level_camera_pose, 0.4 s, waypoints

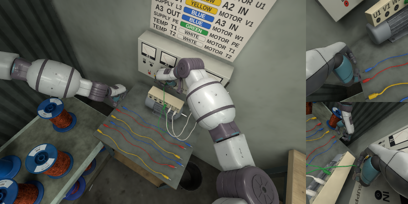R 123 656 520, 20 96 19, -86 8 50, 0, tips 27 47 132, 29 67 134, 9 55 79. L -141 806 503, 0 100 0, -49 0 -87, 7, tips 24 -38 133, 26 -78 135, 9 -54 92. Base. Camera 879, 7 85 53, 100 -8 0
R531664380520596519414508550000t500500500i500500500m500500500 L465702376500600500451500413007t500500500i500500500m500500500 B500500500

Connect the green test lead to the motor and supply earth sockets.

R530664380520596518414509550000t499513494i501488493 L465702376500600500451500413008
